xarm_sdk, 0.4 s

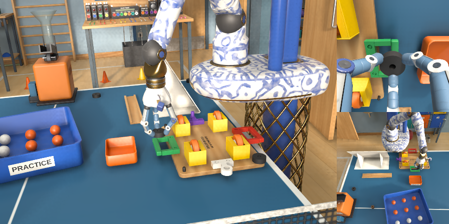R 395 301 100, 1 0 -100, 87 -50 1, 33, tips 0 -25 146, 21 12 146, -21 13 146. Base. Camera 499 1306 566, -13 -92 -37, -99 16 -5
arm.set_servo_cartesian([395.4, 300.9, 100.0, 179.5, 0.0, 60.3])
arm.set_gripper_position(198)
arm.move_thumb(0.0, -25.5, 145.9)
arm.move_index(20.6, 12.0, 146.0)
arm.move_middle(-20.9, 12.7, 146.4)
base.move(0.0, 0.0, 0.0)

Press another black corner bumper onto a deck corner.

arm.set_servo_cartesian([354.4, 392.6, 104.4, 179.7, -0.1, 60.3])
arm.set_gripper_position(108)
arm.move_thumb(0.0, 1.3, 132.5)
arm.move_index(-12.1, -3.4, 125.0)
arm.move_middle(11.5, -8.0, 123.4)
base.move(-0.1, 0.0, 0.0)
